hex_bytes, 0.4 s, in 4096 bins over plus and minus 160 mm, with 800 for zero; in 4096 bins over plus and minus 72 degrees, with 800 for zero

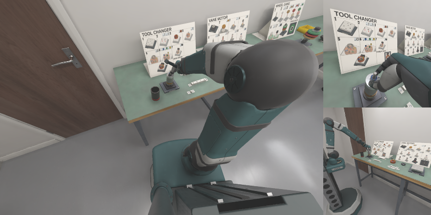R 61 495 570, -43 88 21, 42 -1 91, 9, tips 16 29 124, 15 61 126, 7 45 63. Base. Camera 1483, 0 85 52, 100 0 0

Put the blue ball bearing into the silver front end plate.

800800800800800800CA57FD7608087FC8B580F8007F3813800800800
